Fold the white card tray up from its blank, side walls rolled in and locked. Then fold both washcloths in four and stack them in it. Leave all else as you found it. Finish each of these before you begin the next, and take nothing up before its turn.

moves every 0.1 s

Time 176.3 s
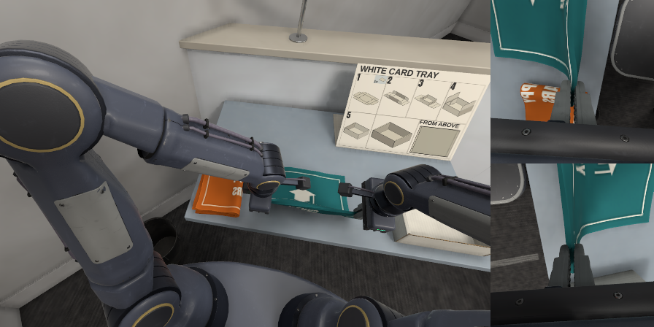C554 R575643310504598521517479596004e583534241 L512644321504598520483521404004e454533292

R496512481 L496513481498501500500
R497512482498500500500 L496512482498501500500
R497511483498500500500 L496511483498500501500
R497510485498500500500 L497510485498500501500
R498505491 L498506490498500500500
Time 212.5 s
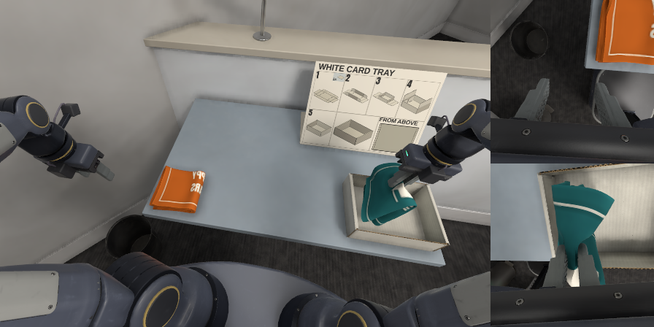C554 R599631325483598503597518482012e586536258 L408623330503599517598500482055e418538247

R502526498501500503500
R503525499500500503500
R505522498500500503500
R509518498501500502500
R512516497501500502500
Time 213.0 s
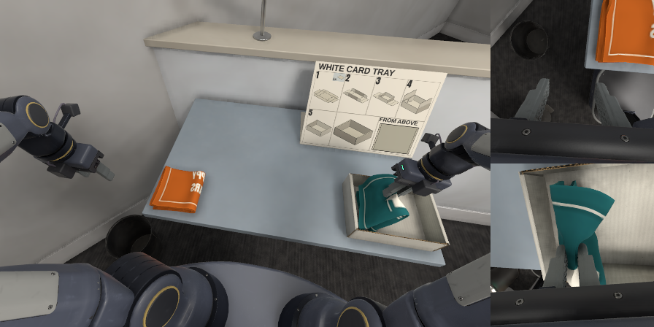C554 R602644325478597504596523482012e590539265 L408623330503599517598500482055e418538247

R514516496501500502500
R515515496
R517516496
R518516496
R519516496
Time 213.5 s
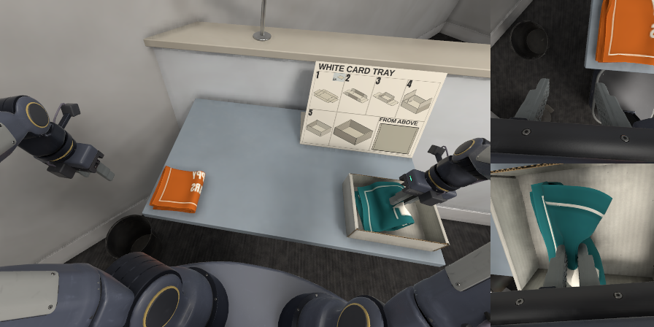C554 R611653323476597505595524482012e595543270 L408623330503599517598500482055e418538247

R520517496500500499500
R520518496500500498500
R519518495499500498500
R517516496500500498500
R512514497500500497500
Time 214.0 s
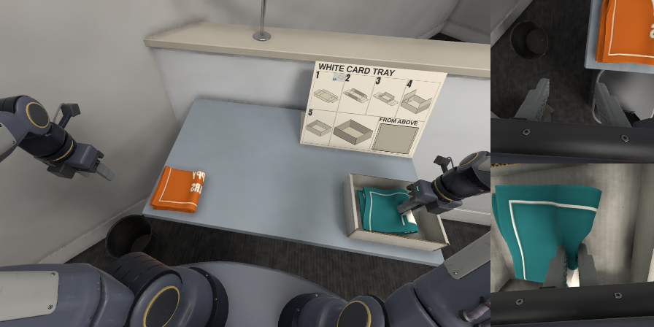C554 R621662321479598504596522482012e600549274 L408623330503599517598500482055e418538247

R509512497500500497500
R507510498500500497500
R506509498500500497500
R505508499499500497500
R503506498
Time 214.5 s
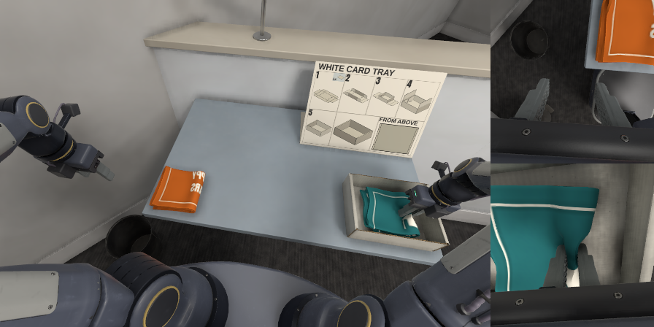C554 R624668321483599503597517482012e602552277 L408623330503599517598500482055e418538247

R502503499500500498500
hold
hold
R501499498500500499510
R503499498500500498518
R505498498499500497500
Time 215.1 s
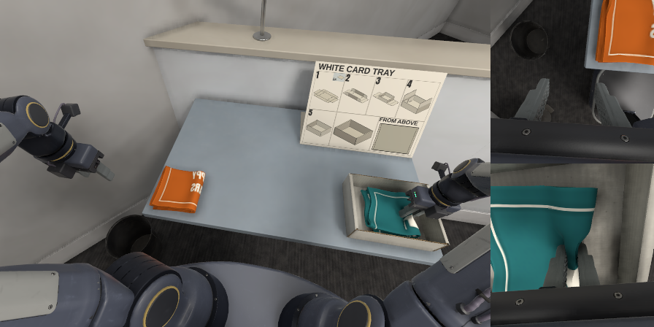C554 R625668321485599503597515482012e601552278 L408623330503599517598500482055e418538247

R505497499499500496528
R503494499499500495500
R501491499499500495506
R499488499499500495500
R498485499500500495504
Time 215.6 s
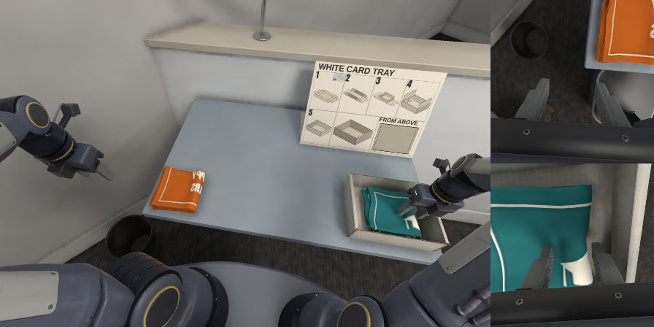C554 R627665320494600501598507482046e598549277 L408623330503599517598500482055e418538247

R498480499500500495500
R497475500499500496500
R495472500
R494470500500500499500
R489469501
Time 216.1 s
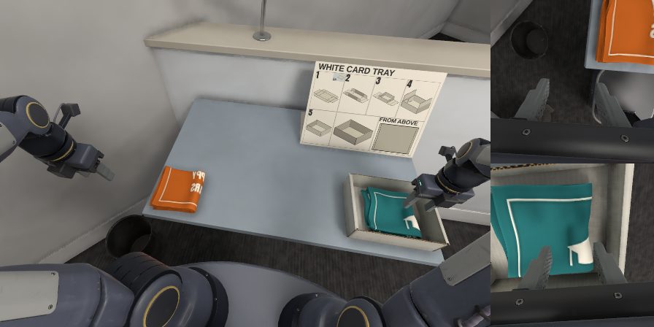C554 R625651321500600500598501482050e591542271 L408623330503599517598500482055e418538247

R484470502
R477473503
R474477504
R483487502
R494495500
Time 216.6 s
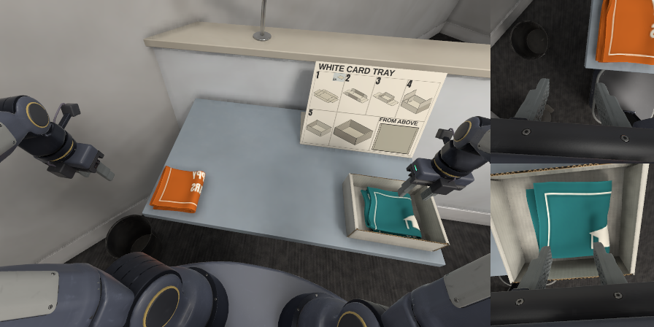C554 R614639323500600500598500482050e586537263 L408623330503599517598500482055e418538247

hold
hold
R479498502500500501500
R458497505
R450496505500500501500
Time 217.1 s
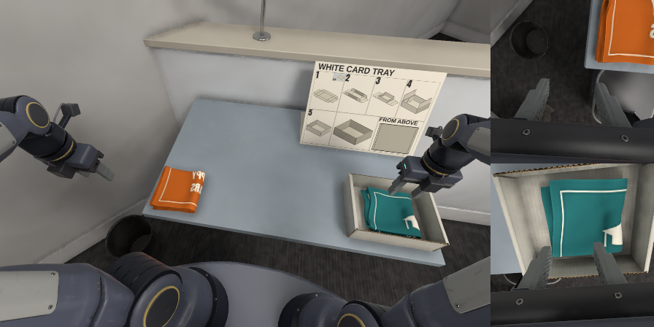C554 R605638324499600500598501482050e584536262 L408623330503599517598500482055e418538247

R452497504500500502500
R452497505
R454498505501500502500
R454498505
R454498504500500502500
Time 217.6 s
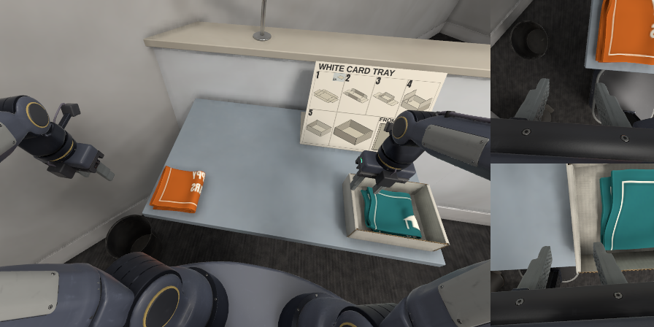C554 R580637327496600501598504482050e580534262 L408623330503599517598500482055e418538247

R455499505500500503500
R456499504
R456499504500499502500
R457499504501500502500
R459500505501500502500
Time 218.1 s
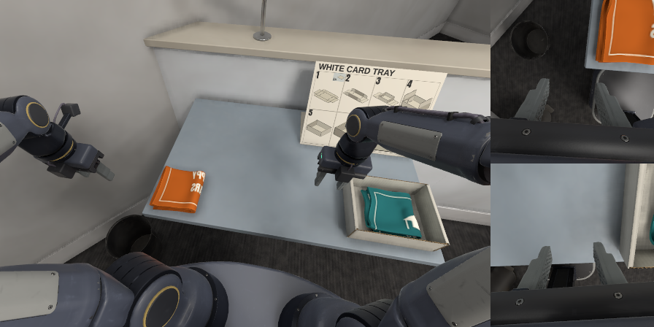C554 R556637330493600501598507482050e575534266 L408623330503599517598500482055e418538247

R460500504501500502500
R461500504500500502500
R460500504500500502500
R461500504501500502500
R461501504501500502500
